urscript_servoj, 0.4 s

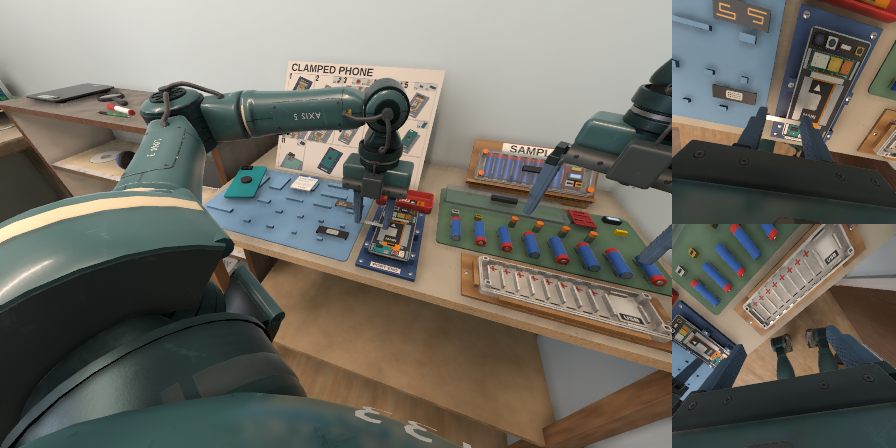R joints 111 3 -91 67 -71 98 -114, 479 38 175, 0 0 -100, 0 -100 0, 110. L joints 102 68 -94 115 -83 95 -105, 401 308 66, 0 0 -100, 47 -88 0, 45. Torso joints 246. Base. Head 48 40. Camera 86 63 383, 51 57 -64, 74 -67 0
servoj([1.9391, 0.0457, -1.5809, 1.1676, -1.2326, 1.7190, -1.9962]) # right
rq_move(0) # right
servoj([1.7763, 1.1949, -1.6349, 2.0035, -1.4549, 1.6540, -1.8373]) # left
rq_move(151) # left
set_torso([0.246])
set_base([0.000, 0.000, 0.0000])
set_head([0.8388, 0.6992])

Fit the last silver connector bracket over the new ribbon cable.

servoj([1.7369, 1.0723, -1.6297, 2.0120, -1.4662, 1.6110, -1.7085]) # left
rq_move(174) # left
set_base([0.000, 0.000, 0.0002])
